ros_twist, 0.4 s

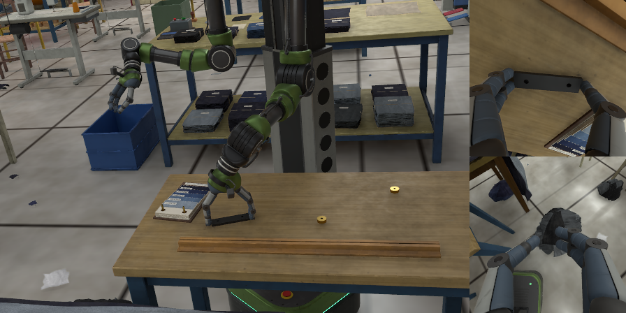R 453 -356 1033, 67 6 -74, 9 -100 0, 24, tips 0 -21 145, 12 20 147, -12 20 147. L 501 328 876, -1 0 -100, 86 -51 -1, 104, tips 0 61 146, 12 -60 147, -12 -61 148. Base. Camera 1218 1368 1670, -53 -73 -44, -77 63 -12

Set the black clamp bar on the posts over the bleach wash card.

right_twist: {linear: {x: 0.000, y: 0.000, z: 0.000}, angular: {x: 0.00, y: 0.00, z: 0.00}}
right_gripper: {position: 0.024}
right_thumb: {thumb_x: 0.000, thumb_y: 0.000, thumb_z: 0.000}
right_index: {index_x: 0.000, index_y: 0.000, index_z: 0.000}
right_middle: {middle_x: 0.000, middle_y: 0.000, middle_z: 0.000}
left_twist: {linear: {x: 0.006, y: -0.011, z: 0.044}, angular: {x: 0.00, y: 0.00, z: -0.04}}
left_gripper: {position: 0.088}
left_thumb: {thumb_x: 0.000, thumb_y: -0.003, thumb_z: 0.001}
left_index: {index_x: 0.000, index_y: 0.004, index_z: 0.000}
left_middle: {middle_x: 0.000, middle_y: 0.003, middle_z: 0.000}
cmd_vel: {linear: {x: 0.000, y: 0.000}, angular: {z: 0.000}}
